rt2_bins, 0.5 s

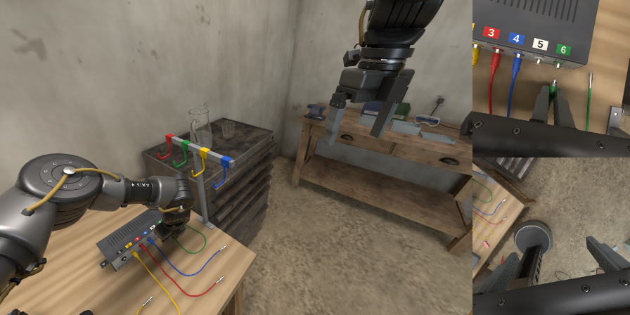R 390 -354 481, 0 0 -100, 0 -100 0, 110. L 617 82 34, 31 23 -92, 59 -81 0, 10. Base. Camera 135 -27 636, 81 -25 -52, -29 -96 0

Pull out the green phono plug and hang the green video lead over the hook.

0 128 128 128 128 128 128 0 130 128 178 84 114 120 255 128 128 128
